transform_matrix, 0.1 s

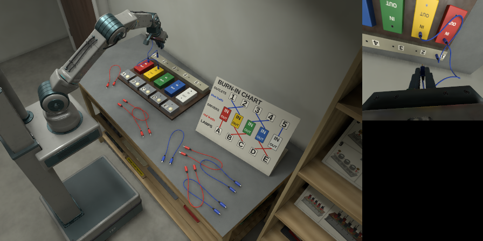R 734 99 182, 36 14 -92, -36 93 0, 11. Base. Camera -138 -1042 1164, 44 49 -75, 74 -67 -1
matrix: -0.861 -0.363 0.356 0.734 -0.336 0.932 0.138 0.099 -0.381 -0.001 -0.924 0.182; gripper: 0.011
base: 0.000 0.000 0.000

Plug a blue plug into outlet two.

matrix: -0.751 -0.474 0.461 0.752 -0.403 0.881 0.249 0.081 -0.524 0.001 -0.852 0.136; gripper: 0.000
